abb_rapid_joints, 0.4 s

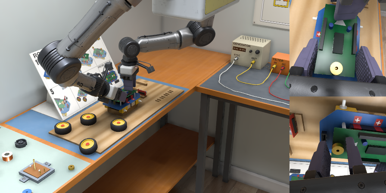R joints 15 19 -58 98 22 -89 39, 340 -69 947, 1 0 -100, -30 95 0, 28. L joints 38 32 -97 87 -65 16 -83, 340 23 941, -1 -82 -58, -100 1 0, 63. Torso joints 638. Base. Camera -602 1199 1672, 51 -74 -44, -83 -56 -1
T_ROB_R: MoveAbsJ [14.8,19.4,-57.6,98.1,22.5,-89.5,39.1], vmax, fine, tool0;
T_ROB_R: g_MoveTo 28.4;
T_ROB_L: MoveAbsJ [38.2,32.5,-97.2,87.1,-65.4,15.8,-83.3], vmax, fine, tool0;
T_ROB_L: g_MoveTo 63.1;
Set_torso [638.4];
Set_base [0.0,0.0,0.0];

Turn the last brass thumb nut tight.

T_ROB_R: MoveAbsJ [24.2,23.6,-70.7,97.9,30.4,-84.6,1.7], vmax, fine, tool0;
T_ROB_L: MoveAbsJ [38.2,32.5,-97.1,87.1,-65.4,15.9,-83.4], vmax, fine, tool0;
T_ROB_L: g_MoveTo 48.4;
